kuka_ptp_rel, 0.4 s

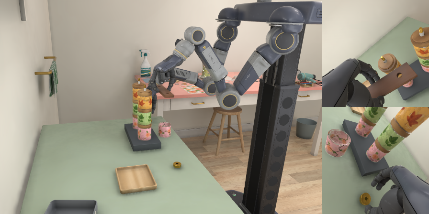R joints 25 15 -18 90 31 -77 -45, 498 -187 855, 0 0 -100, 77 63 0, 42, tips 15 18 124, 24 76 126, 7 75 125, -10 40 66, -21 39 60. L joints -27 40 15 105 -17 -106 1, 518 103 1062, 0 0 -100, -100 2 0, 31, tips 14 -24 124, 23 -70 125, 7 -70 125, -10 -42 56, -22 -42 51. Torso joints 643. Base. Camera 838 1118 1344, -28 -91 -32, -96 28 3

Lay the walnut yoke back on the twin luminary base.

R: PTP_REL {A1 0.01, A2 -0.04, A3 0.00, A4 0.07, A5 -0.01, A6 -0.02, A7 -0.01}
R: GRIP(42.0)
L: PTP_REL {A1 -3.58, A2 14.57, A3 -4.41, A4 -15.52, A5 -4.62, A6 -0.35, A7 6.63}
L: GRIP(16.9)
